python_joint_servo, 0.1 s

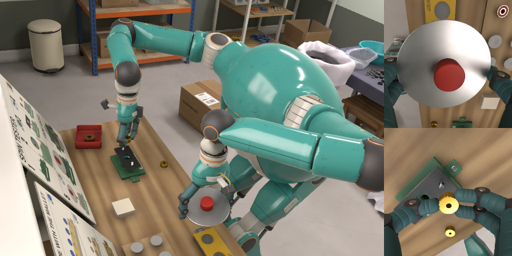R joints 117 62 -74 114 95 -89 -152, 471 -111 68, 0 0 -100, -63 -78 0, 16, tips 0 -18 129, 12 15 130, -12 15 131. L joints 149 97 -106 129 -72 83 58, 414 273 128, 0 0 -100, 100 0 0, 93, tips 0 58 146, 12 -54 147, -12 -51 147. Torso joints 296. Base. Camera 804 803 797, -43 -70 -56, -88 46 10
right.servo_j([2.046, 1.085, -1.291, 1.993, 1.656, -1.549, -2.660])
right.gripper.move(0.016)
right.move_thumb(0.000, -0.018, 0.129)
right.move_index(0.012, 0.015, 0.130)
right.move_middle(-0.012, 0.015, 0.131)
left.servo_j([2.596, 1.685, -1.856, 2.243, -1.265, 1.443, 1.009])
left.gripper.move(0.093)
left.move_thumb(0.000, 0.058, 0.146)
left.move_index(0.012, -0.054, 0.147)
left.move_middle(-0.012, -0.051, 0.147)
torso.move(0.296)
base.move(0.000, 0.000, 0.000)

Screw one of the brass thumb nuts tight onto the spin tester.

right.servo_j([2.036, 1.065, -1.306, 1.940, 1.637, -1.535, -2.802])
right.gripper.move(0.002)
right.move_thumb(0.000, -0.011, 0.126)
right.move_index(0.012, 0.008, 0.127)
right.move_middle(-0.012, 0.008, 0.127)
left.servo_j([2.596, 1.684, -1.855, 2.243, -1.264, 1.444, 1.009])
left.gripper.move(0.078)
left.move_thumb(0.000, 0.042, 0.146)
left.move_index(0.012, -0.041, 0.148)
left.move_middle(-0.012, -0.044, 0.148)
